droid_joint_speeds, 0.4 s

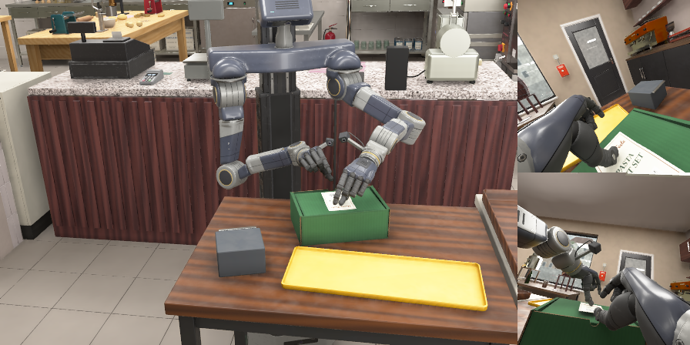R joints -6 8 -43 105 -80 -48 93, 513 32 130, 88 26 -41, 47 -27 84, 10, tips 15 29 124, 15 64 126, 6 44 74, -10 40 66, -22 39 60. L joints 27 72 -71 65 87 -34 -6, 683 13 120, 21 -49 -84, -76 45 -46, 40, tips 16 -9 123, 15 -85 125, 6 -44 75, -10 -40 66, -22 -39 60. Torso joints 468. Base. Camera 2000 -396 775, -91 13 -38, 16 99 -4

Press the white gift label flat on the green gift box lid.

[0.01, -0.29, -0.02, 0.39, -0.03, 0.02, -0.25, 0.51, 0.000, -0.046, 0.001, -0.002, 0.045, 0.000, 0.000, 0.000, 0.000, 0.000, 0.000, 0.000, 0.000, 0.000, 0.000, 0.17, 0.05, -0.13, 0.33, -0.18, 0.02, 0.36, 0.56, 0.007, -0.007, 0.002, 0.000, 0.000, 0.000, 0.000, 0.000, 0.000, 0.000, 0.000, 0.000, 0.000, 0.000, 0.000, -0.003, 0.000, 0.000, 0.000]
